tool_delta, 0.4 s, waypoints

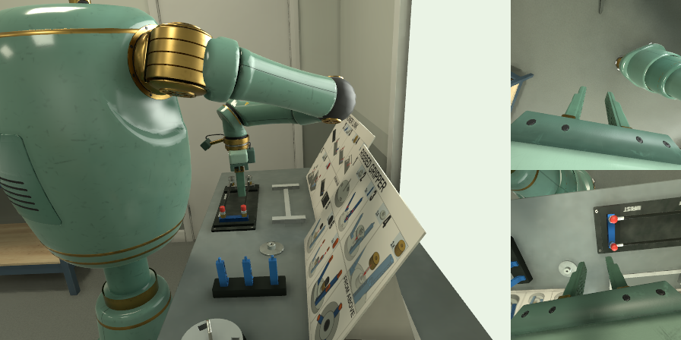R -68 373 912, 0 100 1, -8 -1 100, 36. L -521 335 1197, 0 100 0, 33 0 -94, 36. Base. Camera 508, -3 33 94, 100 8 0

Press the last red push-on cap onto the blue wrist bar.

R459462465501500500500 L500500500500500500500 B500500500
